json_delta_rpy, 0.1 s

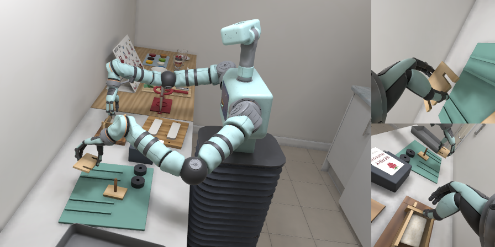R 587 -49 1010, -19 -6 -98, 30 94 -12, 24, tips 13 21 105, 18 57 105, 3 57 105. L 621 318 996, 20 22 -95, -96 25 -14, 55, tips 15 -3 104, 18 -70 106, 3 -70 106. Base. Camera 376 1251 1710, -8 -87 -48, -99 2 13

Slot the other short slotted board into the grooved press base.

{"right": {"position": {"x": 0.4, "y": 0.1, "z": 7.9}, "rotation": {"roll": 0.1, "pitch": 2.2, "yaw": -3.5}}, "left": {"position": {"x": -2.7, "y": -10.2, "z": 6.8}, "rotation": {"roll": 0.2, "pitch": -0.9, "yaw": -1.5}, "grip": 0.49}}
